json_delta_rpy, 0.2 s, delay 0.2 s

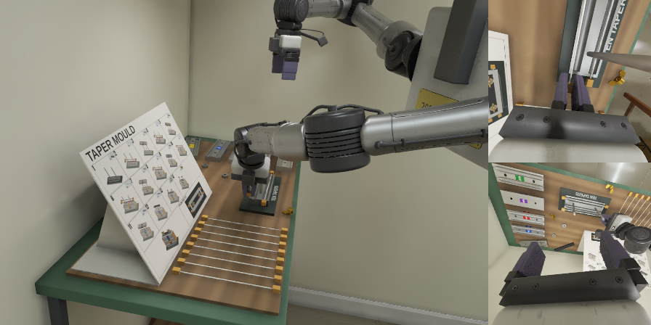R 315 -414 372, 0 0 -100, 0 100 0, 94. L 422 -258 76, -12 -32 -94, -94 35 0, 11. Base. Camera 658 657 542, -21 -90 -38, -98 19 8

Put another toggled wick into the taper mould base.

{"left": {"position": {"x": -0.5, "y": -0.2, "z": 0.1}, "grip": 0.07}}
